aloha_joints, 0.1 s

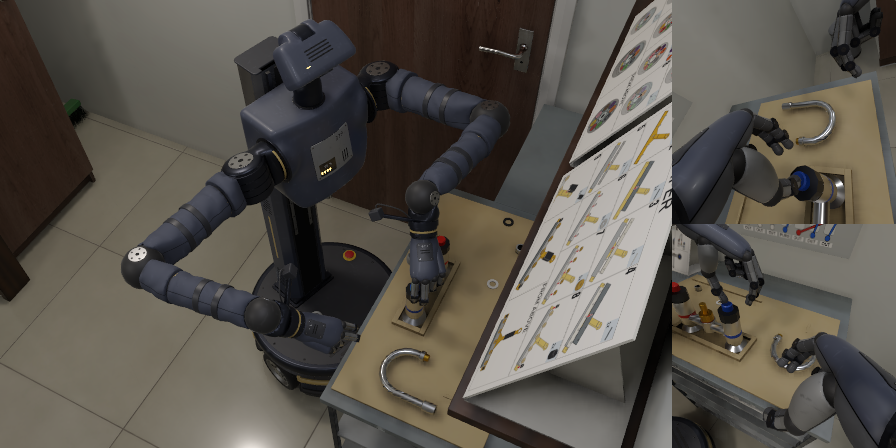R joints 106 86 -101 108 123 -57 -1, 459 -311 141, -20 46 -86, 91 42 1, 54, tips 15 12 124, 24 81 125, 7 81 125, -10 40 66, -22 39 59. L joints 99 11 -87 92 73 -65 48, 524 -126 158, -1 -5 -100, -77 64 -2, 33, tips 15 -22 124, 24 -70 125, 6 -71 126, -10 -40 63, -21 -39 58. Torso joints 620. Base. Camera 1143 -833 1556, -49 40 -77, 69 73 -7
[1.728, 0.184, -1.517, 1.610, 1.282, -1.138, 0.841, 0.35, 0.015, -0.022, 0.124, 0.024, -0.070, 0.125, 0.006, -0.071, 0.126, -0.010, -0.040, 0.063, -0.021, -0.039, 0.058, 1.848, 1.493, -1.768, 1.877, 2.151, -1.001, -0.016, 0.56, 0.015, 0.012, 0.124, 0.024, 0.081, 0.125, 0.007, 0.081, 0.125, -0.010, 0.040, 0.066, -0.022, 0.039, 0.059, 0.620, 0.000, 0.000, 0.000]

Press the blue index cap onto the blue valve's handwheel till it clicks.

[1.710, 0.182, -1.529, 1.605, 1.264, -1.124, 0.842, 0.34, 0.015, -0.023, 0.124, 0.023, -0.070, 0.125, 0.006, -0.071, 0.126, -0.010, -0.040, 0.064, -0.021, -0.039, 0.059, 1.845, 1.488, -1.770, 1.867, 2.155, -1.000, -0.022, 0.57, 0.015, 0.012, 0.124, 0.024, 0.081, 0.125, 0.007, 0.081, 0.125, -0.010, 0.040, 0.066, -0.021, 0.039, 0.059, 0.620, 0.000, 0.000, 0.000]
